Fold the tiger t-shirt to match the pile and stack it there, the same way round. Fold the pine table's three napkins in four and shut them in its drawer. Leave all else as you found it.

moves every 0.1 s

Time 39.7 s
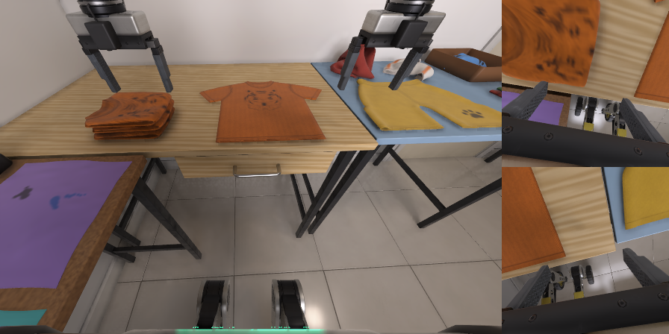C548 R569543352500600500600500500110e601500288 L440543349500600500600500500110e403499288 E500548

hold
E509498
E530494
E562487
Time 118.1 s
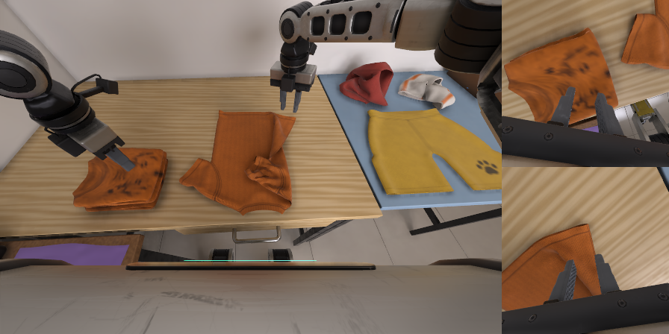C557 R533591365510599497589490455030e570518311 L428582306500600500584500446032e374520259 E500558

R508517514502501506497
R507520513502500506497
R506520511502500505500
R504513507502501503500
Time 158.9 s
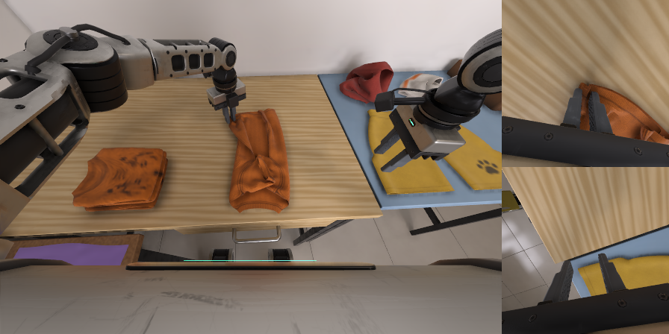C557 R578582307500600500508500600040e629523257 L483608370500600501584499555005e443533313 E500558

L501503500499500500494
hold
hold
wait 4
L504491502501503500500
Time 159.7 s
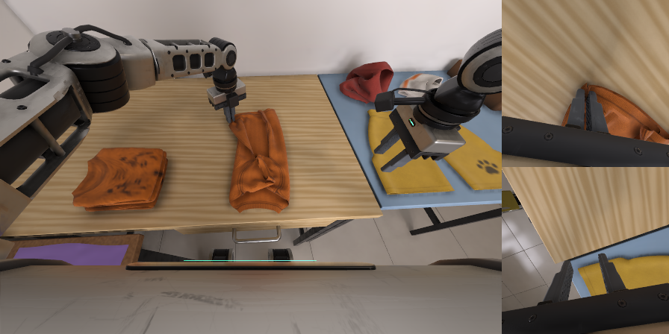C557 R578582307500600500508500600040e629523257 L483608370500600500584500555005e444533313 E500558

L508480504502506501500
L508475505502507501500
L506478504502508500500
L504482505502508500500
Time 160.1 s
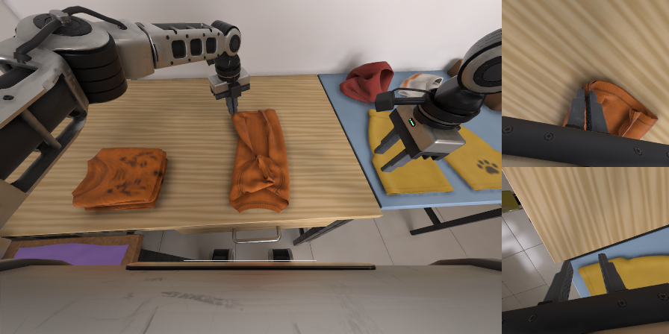C557 R578582307500600500508500600040e629523257 L486599372500600503589499546005e445529313 E500558

L503486505502507500500
L502490505503507500500
L500495505503508501500
L498500505502508501500
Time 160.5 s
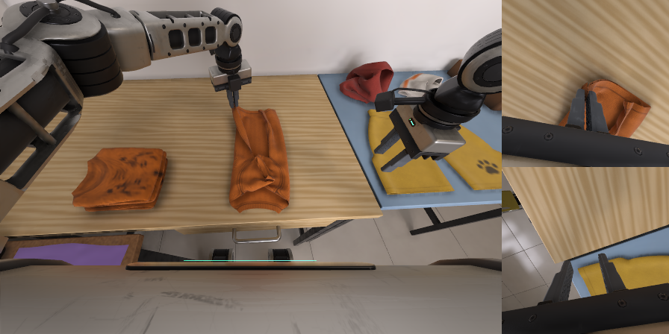C557 R578582307500600500508500600040e629523257 L487594374500600507594498535005e445527313 E500558

L497504504503508501500
L494508504503509501500e494499500
L493510504503509501500
L495510504503509501500
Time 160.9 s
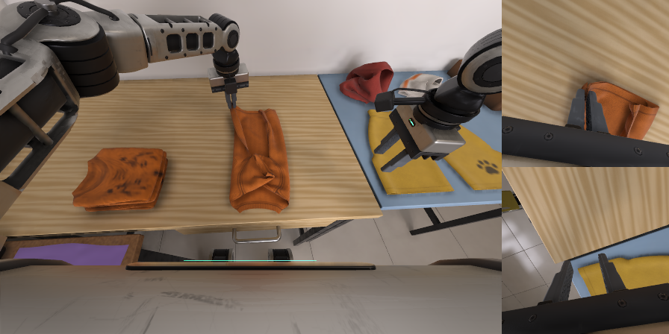C557 R578582307500600500508500600040e629523257 L485597376499599511597498522005e443527313 E500558

L496509503503509501500
L500506503503508505500
L505504502504506508500
L511502502504505510500
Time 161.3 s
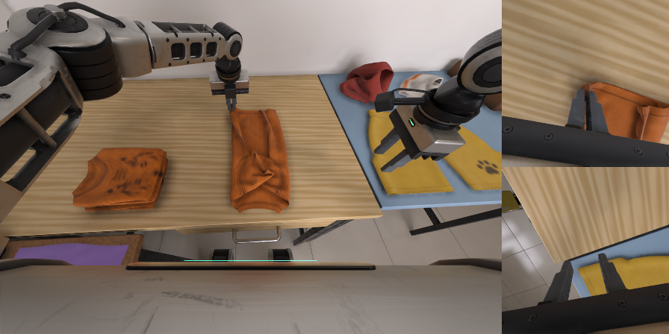C557 R578582307500600500508500600040e629523257 L485600377494598516599504511005e445528313 E500558

L512502502504505510500
L511503501504503510500
L509504501503500510500
L509504501503499510500
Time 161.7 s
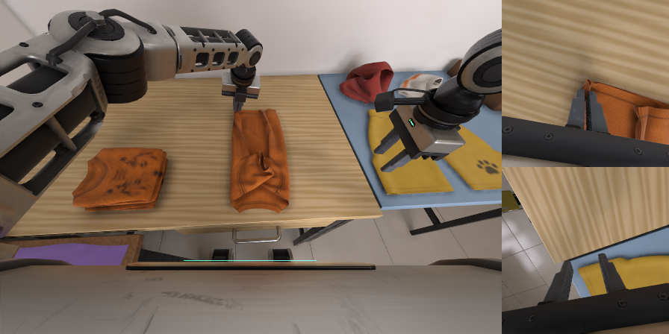C557 R578582307500600500508500600040e629523257 L490601377480596522598519507005e456530312 E500558

L508505500503499509500
L507505500503499509500
L506505500502499509500
L504503500502500506500
